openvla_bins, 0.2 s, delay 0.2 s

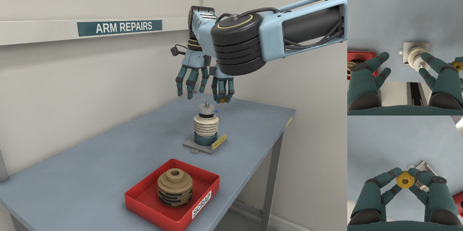R 183 -66 955, 0 93 37, 16 36 -92, 12, tips 19 -14 130, 19 14 130, -19 14 130, -19 -14 130. L 58 -82 819, -10 90 43, 55 -31 77, 60, tips 19 38 131, 19 -39 131, -19 -39 131, -19 38 131. Base. Camera 438, -1 -93 -37

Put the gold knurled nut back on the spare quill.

114 121 105 128 59 100 0 128 128 128 128 128 128 128 128 128 128 128 128 95 142 114 138 122 143 138 128 128 128 128 128 128 128 128 128 128 128 128 128 128 128
